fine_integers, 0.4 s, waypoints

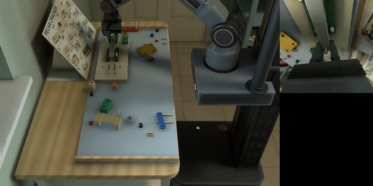R 560 -197 81, 0 6 -100, 100 2 0, 22. Base. Camera 375 1151 1025, 3 -71 -70, -100 -2 -2
56042,-19684,8082,-21705,-22098,-603,2169,0,0,0

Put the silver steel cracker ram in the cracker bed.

56012,-19664,7756,-21668,-22065,-655,48,0,0,5
